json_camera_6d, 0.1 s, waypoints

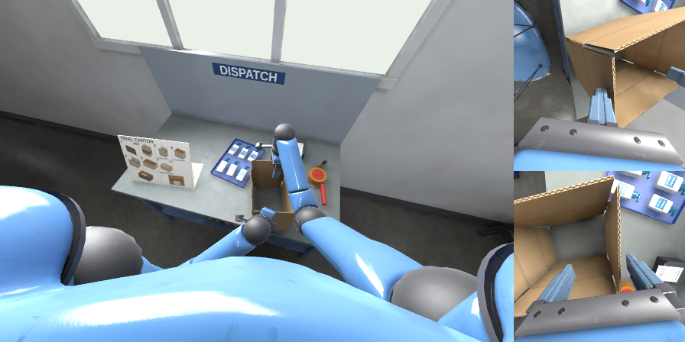R 85 -20 822, -7 52 85, -3 -85 52, 94. L 54 193 706, 25 10 96, 36 -93 0, 0. Base. Camera 975, 0 -53 -85
{"right": {"position": [0.085, -0.020, 0.822], "rotation": [-0.997, -0.010, -0.080, -0.033, -0.852, 0.523], "gripper": 0.094}, "left": {"position": [0.054, 0.193, 0.706], "rotation": [-0.901, -0.343, 0.267, 0.357, -0.934, 0.004], "gripper": 0.000}, "base": [0.000, 0.000, 0.000]}

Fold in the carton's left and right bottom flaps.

{"right": {"position": [0.086, 0.023, 0.811], "rotation": [-0.996, -0.005, -0.083, -0.034, -0.885, 0.465], "gripper": 0.094}, "left": {"position": [0.053, 0.167, 0.745], "rotation": [-0.900, -0.343, 0.269, 0.357, -0.934, 0.003], "gripper": 0.000}, "base": [0.000, 0.000, -0.001]}
